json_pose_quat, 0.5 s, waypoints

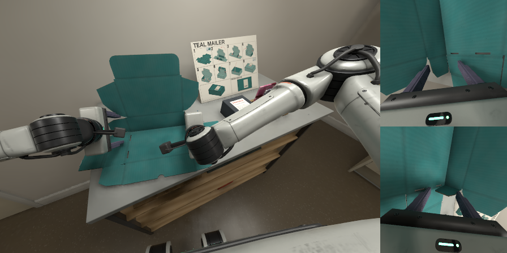R 495 -71 51, 79 -1 -61, 61 0 79, 82. L 530 206 56, 71 0 -71, -71 0 -71, 91. Base. Head -10 46. Camera 147 -14 421, 69 -12 -72, -17 -98 0
{"right": {"position": [0.495, -0.071, 0.051], "rotation": [0.313, 0.635, 0.635, 0.308], "gripper": 0.082}, "left": {"position": [0.530, 0.206, 0.056], "rotation": [0.272, -0.653, 0.653, -0.270], "gripper": 0.091}, "base": [0.000, 0.000, 0.000], "head": [-0.175, 0.801]}

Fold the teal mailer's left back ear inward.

{"right": {"position": [0.496, -0.070, 0.037], "rotation": [0.306, 0.639, 0.637, 0.303], "gripper": 0.083}, "left": {"position": [0.512, 0.258, 0.072], "rotation": [0.132, -0.668, 0.673, -0.289], "gripper": 0.045}, "head": [-0.172, 0.801]}
